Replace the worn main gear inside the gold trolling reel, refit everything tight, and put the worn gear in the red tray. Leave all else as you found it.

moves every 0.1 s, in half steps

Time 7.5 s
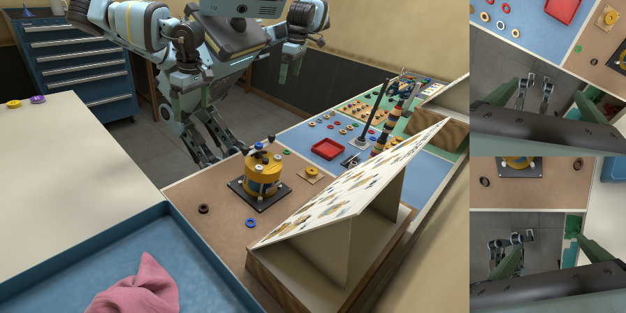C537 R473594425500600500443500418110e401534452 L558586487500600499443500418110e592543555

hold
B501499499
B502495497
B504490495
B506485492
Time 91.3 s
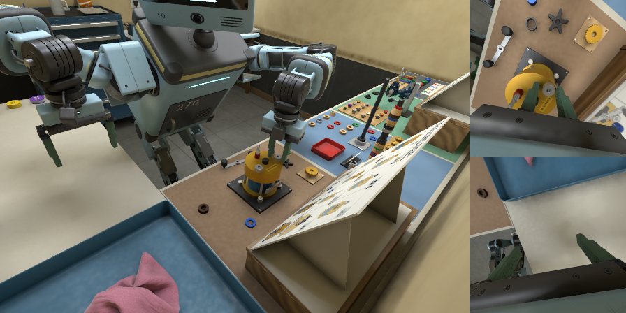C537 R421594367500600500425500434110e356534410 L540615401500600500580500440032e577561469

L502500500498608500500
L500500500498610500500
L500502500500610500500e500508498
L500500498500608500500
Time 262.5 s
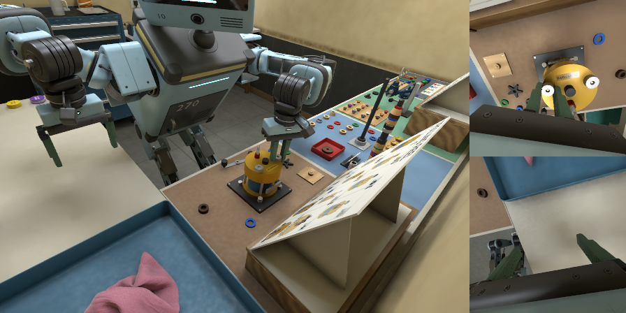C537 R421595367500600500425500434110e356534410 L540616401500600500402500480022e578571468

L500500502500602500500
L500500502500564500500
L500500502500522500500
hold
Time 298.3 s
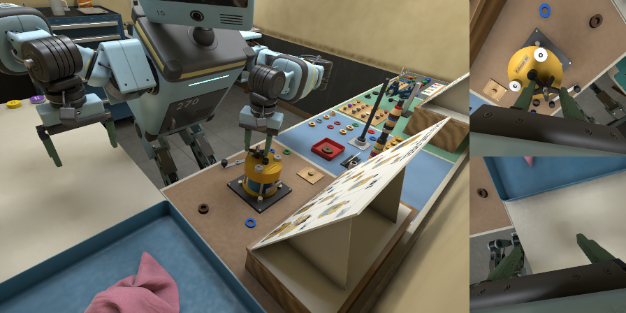C537 R421595367500600500425500434110e356532410 L524612403500600500406500534048e572570462

hold
L500500500
hold
L500498500500482500500
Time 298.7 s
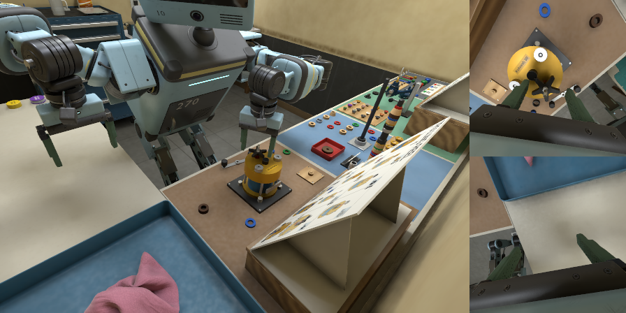C537 R421594367500600500425500434110e356532410 L524612403500600500405500533072e572570462

L500500498500440500500
L500500496502404500500e498486500
L500500496502392500500
L500500496500390500500
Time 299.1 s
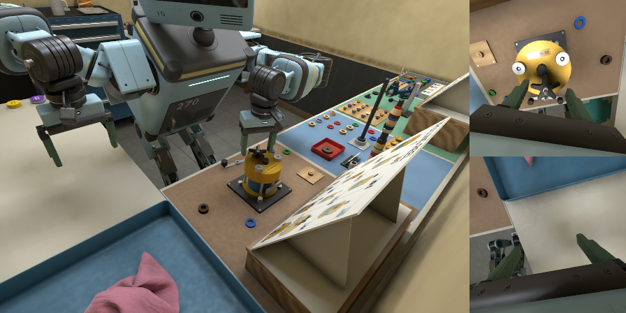C537 R421595367500600500425500434110e356532410 L524612403500600500407500463072e572568462

L502500496500392498500
L504500496500392498500
L502500498500390500500
L504500498500390500500
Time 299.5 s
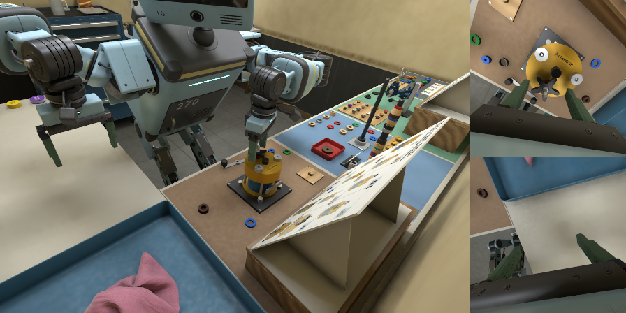C537 R421594367500600500425500434110e356532410 L525612402500600500465500406072e572567462

L504500498500390500500
L504500500500390500500e502484504
L504500502500390500500
L504500502500392498500
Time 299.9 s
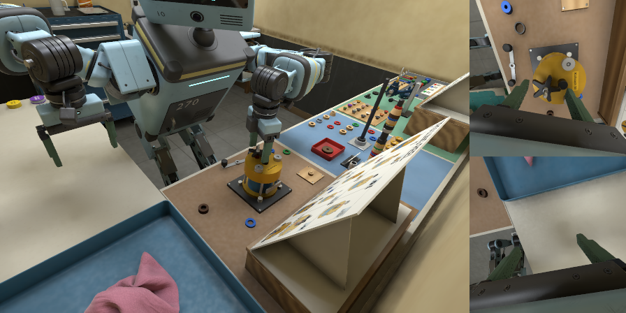C537 R421595367500600500425500434110e356533410 L526612402500600500546500411072e572564463

L502500502500390498500
L502500502500390500500
L502500504500390500500
L502500504500392500500
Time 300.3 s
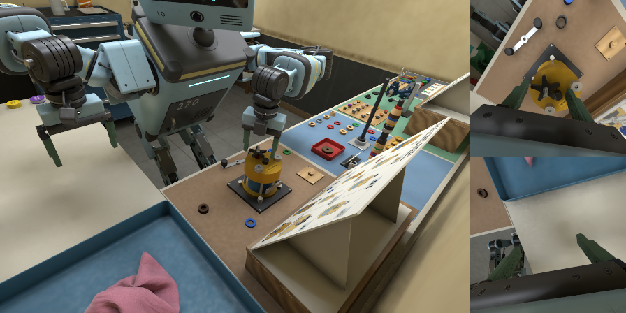C537 R421594367500600500425500434110e356533410 L526613403500600500597500475072e572563464

L502500504500390500500
L500500504500390500500e500484504
L498498504500390500500
L498498504500392498500
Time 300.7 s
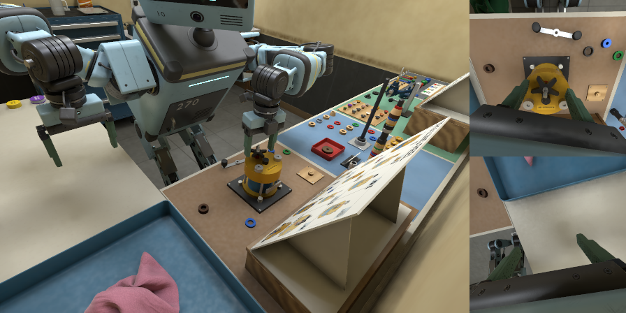C537 R421595367500600500425500434110e356533410 L526612404500600500583500555072e573560465

L498500504502390498500
L496500502502390500500
L496500500500392500500e496480504
L496500500500408500500
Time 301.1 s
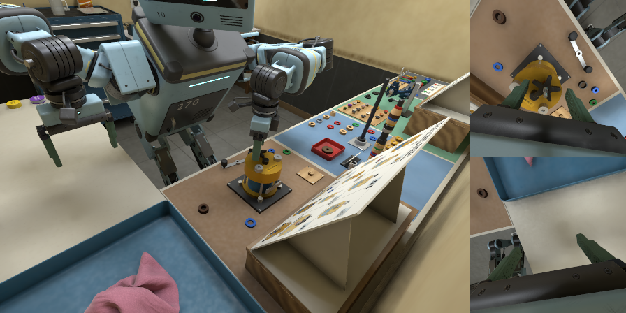C537 R421595367500600500425500434110e356533410 L525612404500600500517500599072e572556465

L498500502500450500500
L500500500500486500500
hold
L500500500500500500466
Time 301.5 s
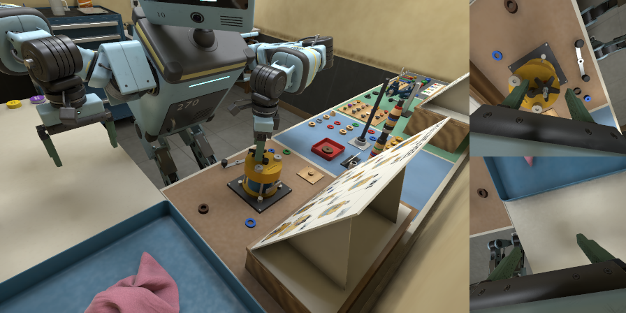C537 R421594367500600500425500434110e356533410 L525612404500600500503500600072e571555465

hold
hold
hold
hold
hold
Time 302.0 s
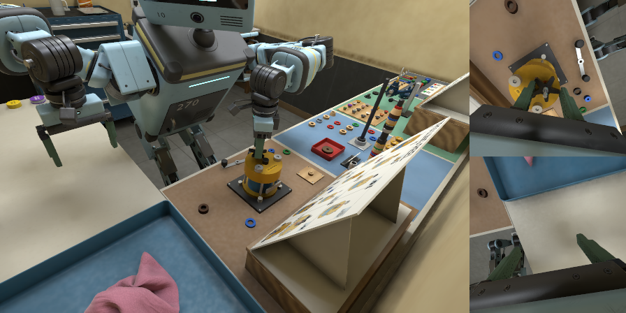C537 R421594367500600500425500434110e356533410 L525612404500600500503500600048e571555465

L500500500500518500500
L502500500500558500500
L504500500500592500500
L504500498500604500500
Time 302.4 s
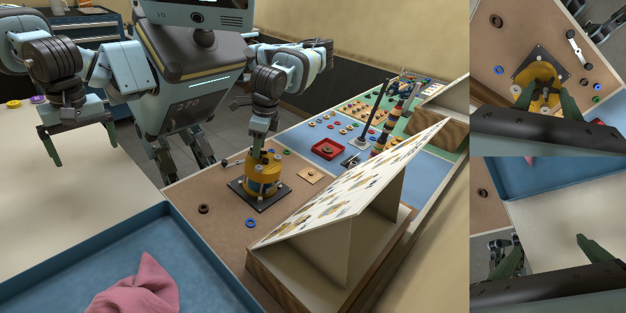C537 R421595367500600500425500434110e356533410 L525612404500600500542500591048e572557465

L504500498500606500500
L502500496500606502500e502512498
L502500496500604502500
L500500496500606500500
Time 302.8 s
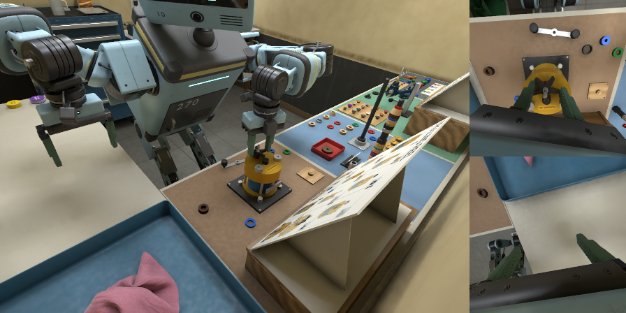C537 R421594367500600500425500434110e356533410 L526612403500600500594500533048e572560465

L500500496500606502500
L498500496500604502500
L498500496500604502500
L496500496500606502500e498508496
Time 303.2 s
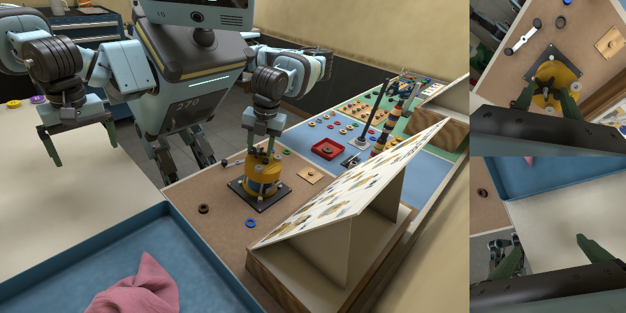C537 R421595367500600500425500434110e356533410 L526612402501600500589500455048e572563464

L496500498500606502500
L496500498500606502500
L494500498500606502500
L494500500502606502500
